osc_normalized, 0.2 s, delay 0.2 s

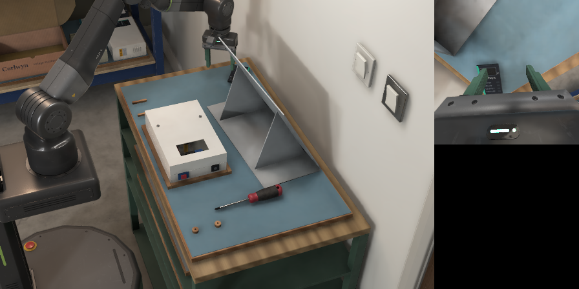R 676 224 100, 2 -3 -100, -82 57 -3, 74. Base. Camera 19 -1503 1370, 26 70 -66, 94 -34 1

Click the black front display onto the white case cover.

[0.165, 0.031, -0.066, 0.020, 0.018, 0.005, -0.34, 0.000, 0.000, 0.000]
